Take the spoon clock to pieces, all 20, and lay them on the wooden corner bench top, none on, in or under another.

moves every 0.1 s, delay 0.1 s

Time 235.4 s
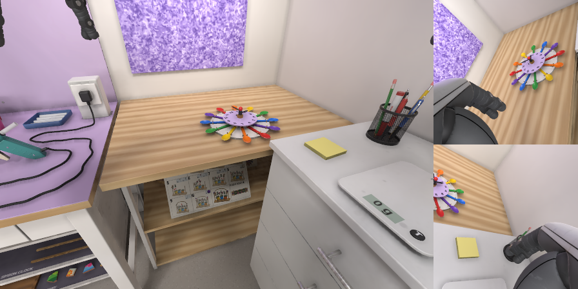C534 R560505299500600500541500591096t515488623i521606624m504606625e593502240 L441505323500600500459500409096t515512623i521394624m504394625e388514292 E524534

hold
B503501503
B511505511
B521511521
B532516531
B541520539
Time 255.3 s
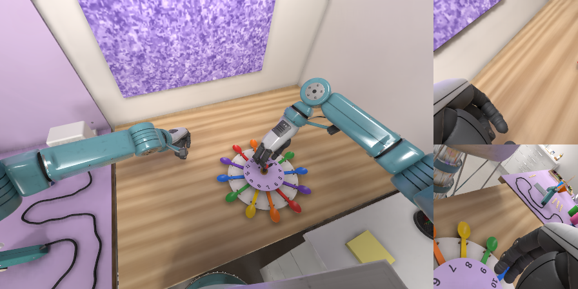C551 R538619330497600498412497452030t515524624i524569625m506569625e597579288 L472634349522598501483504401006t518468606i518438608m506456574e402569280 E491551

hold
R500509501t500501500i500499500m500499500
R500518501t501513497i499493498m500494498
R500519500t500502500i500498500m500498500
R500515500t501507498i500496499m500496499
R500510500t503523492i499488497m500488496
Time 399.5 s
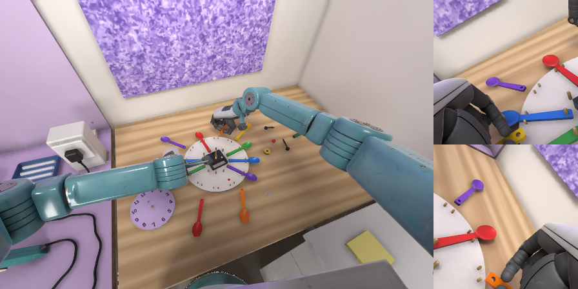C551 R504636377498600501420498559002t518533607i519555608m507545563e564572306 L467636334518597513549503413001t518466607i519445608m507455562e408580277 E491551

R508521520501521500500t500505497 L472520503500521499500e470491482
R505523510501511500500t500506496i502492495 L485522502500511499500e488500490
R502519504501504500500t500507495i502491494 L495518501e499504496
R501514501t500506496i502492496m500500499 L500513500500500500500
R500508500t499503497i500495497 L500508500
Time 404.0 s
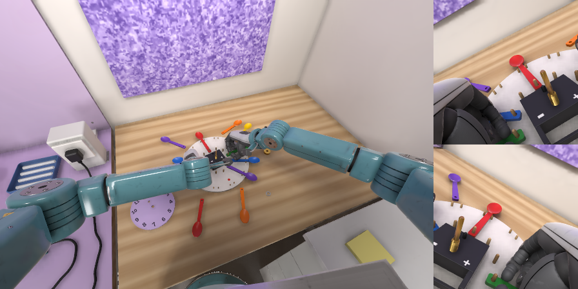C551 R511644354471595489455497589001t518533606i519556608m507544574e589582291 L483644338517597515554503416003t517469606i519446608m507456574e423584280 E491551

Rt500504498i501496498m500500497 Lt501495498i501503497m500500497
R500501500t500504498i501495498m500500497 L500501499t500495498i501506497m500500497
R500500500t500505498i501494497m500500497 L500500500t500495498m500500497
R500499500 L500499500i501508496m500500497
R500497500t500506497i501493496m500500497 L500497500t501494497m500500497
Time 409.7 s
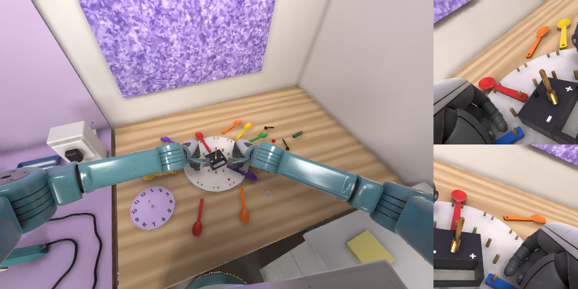C551 R513644346469595504505497600007t518531607i518563608m506544574e590592281 L482644346523597504505503400007t517469606i518438608m506457574e413577281 E491551

Ri501494500 Li501505500
Ri501494500 Li501505500
Rt499502500i500494500 Lt501498501i501505500
Rt499501500i500497499 Lt501497501i500501500
Rt500502499i501497498 Lt501500500i500502499
Rt500502498i501496497m500500498 Lt500497498i500504497m500500498
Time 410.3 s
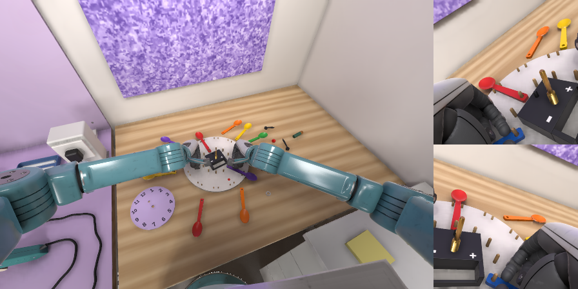C551 R513644346469595505505497600001t518534606i519556609m506544574e590592281 L481644346522597504505503400001t518466607i519443609m506457574e413577281 E491551

Rt500504498i501495497m500500497 Lm500500497
Rm500500497 Li501504498
R500501500t500505498i501494497m500500497 L499501500t500496499i501505498m500500497
L499500500t500496498i501506497m500500497
R500500500t500506497i501493496m500500497 L500499500t500495498m500500497
R500498500 L500498500i501507496m500500497
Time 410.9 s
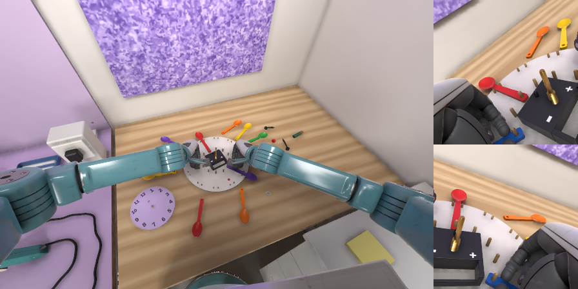C551 R513644346469595505505497600001t518534606i519556608m506544570e590592281 L481644346522597504505503400001t518466606i519444608m506457570e413577281 E491551

R500496500t500507497i501492496m500500497 L500495500t500496498i501506497m500500497
R500493500t500505498i501494497m500500497 L500493500t500497498i501505497m500500497
R500490500t500504498i501495497m500500497 L500491500
R500489500m500501498 L500489500m500499498
R500489500 L500488500
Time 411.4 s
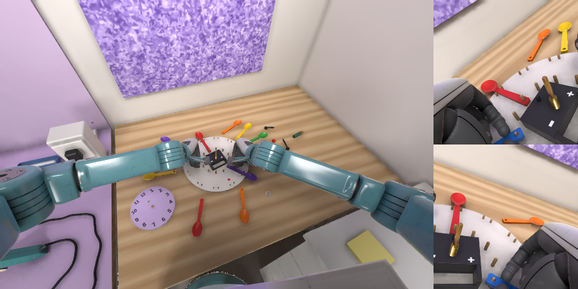C551 R513642346469595505505497600001t518534607i518556609m506544565e590591281 L481642346522597504505503400001t518466606i518444608m506457565e412576281 E491551

R500491500 L500491500
hold
L500499500
hold
hold
R511496501 L488496504
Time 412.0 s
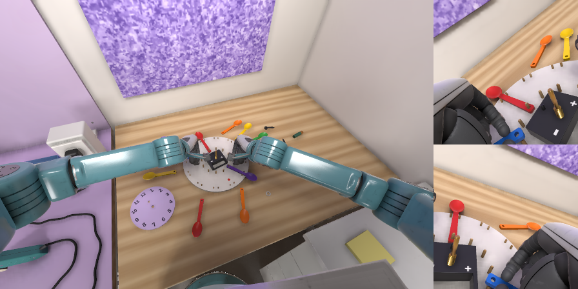C551 R513638345469595504505497600001t518534607i518556609m506545564e591590282 L481638346522597504505503400001t518466606i518444608m506456564e411575282 E491551

R524492502 L474492509e483488498
R541495502500501500500 L458494515500501500500e475485495
R550502502 L449502517e474488492
R542513502 L456513515
R526520502 L472521509t500496498i501506497m500499499
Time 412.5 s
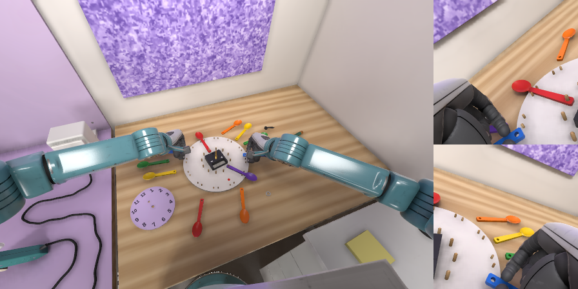C551 R529637346469595505506497600001t518534607i519556609m506545564e602585277 L466637351522597503504502400001t518466606i518444608m506456564e402570280 E491551

R512522500t500505498i501494497m500500499 L487522504t500495497
R505518500t500504498i501495497e499503498 L495518501t500497498i501505497
R501513500e497502500 L500512500
R500508501 L500508500
L501504500
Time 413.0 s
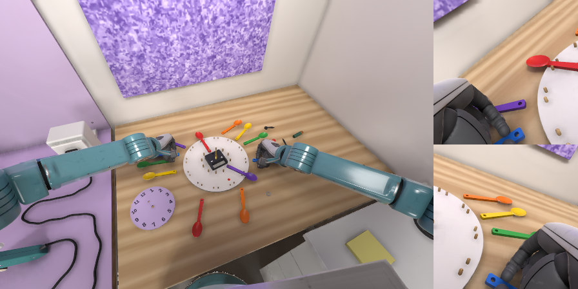C551 R536646347469595505506497600001t518534607i519556609m506545563e605585274 L458646354522597503504502400001t518466606i518444608m506455563e402573278 E491551

L500502500
Rt500505498i501494497 Lt500496498i501506497
Rt500506497i501493496 Lt500495498i501507497
Rt501507497i502492496 Lt500494497i502507496
Rt500504498i501496498 Lt500497499i501504498
Rt499500500i499500500 Lt500500499i499500500
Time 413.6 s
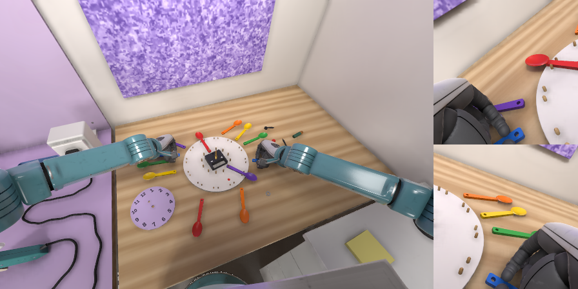C551 R536646347469595505506497600001t518534606i519556608m506545563e605585274 L458647354523597504504503400001t518466606i519444608m506455563e402573278 E491551

R499499499t499499500i499501500 L500499500t500501500i499499500
R500496499t500498500i500502500 L500495500t500502500i500498500
R500490500t500497500i499503500 L500489500t500503500i500497499
R500485500t500494501i499508499m500499504 L500484500t500505501i499493500m500501503
R498483499500501500500t500496500m500500506 L504482501500504501500i499493500m500501506
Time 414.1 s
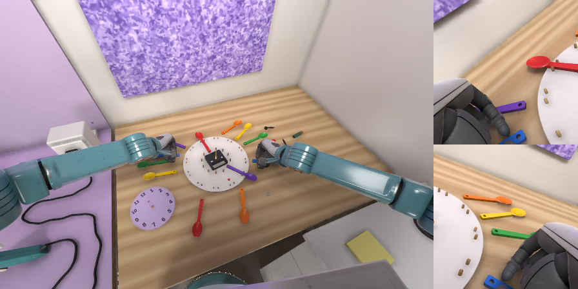C551 R536645347469595505506497600004t518532606i518558609m506545563e605584274 L458645354522597503504502400005t518468606i519442608m506455563e401572278 E491551

R495483498500503499500t500499500m500500506 L513481503500512503500t500501500m500502507
R487486495500508498500m500500506 L523484505500521504500m500500506
R476491491499515498500m500499505 L531492507501529506500m500500505e520479521
R468496487499519497500m500500502 L535497507502533507500
R465498486499521496500m500500502e454527510 L536499508503533507500
